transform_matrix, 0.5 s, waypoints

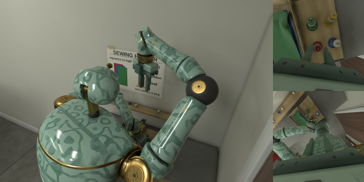R 316 -18 1354, 0 0 -100, -13 -99 0, 30. L 376 41 891, 34 -5 -94, -14 -99 0, 34. Base. Camera -196 -446 1749, 62 58 -53, 68 -73 1
right matrix: 0.991 -0.132 0.001 0.316 -0.132 -0.991 0.000 -0.018 0.001 0.000 -1.000 1.354; gripper: 0.030
left matrix: 0.932 -0.136 0.335 0.376 -0.127 -0.991 -0.048 0.041 0.339 0.002 -0.941 0.891; gripper: 0.034
base: 0.000 0.000 0.000

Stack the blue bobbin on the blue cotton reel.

right matrix: 0.991 -0.132 0.001 0.315 -0.132 -0.991 0.000 -0.018 0.001 0.000 -1.000 1.354
left matrix: 0.937 -0.056 0.344 0.386 -0.055 -0.998 -0.015 0.076 0.344 -0.005 -0.939 0.960
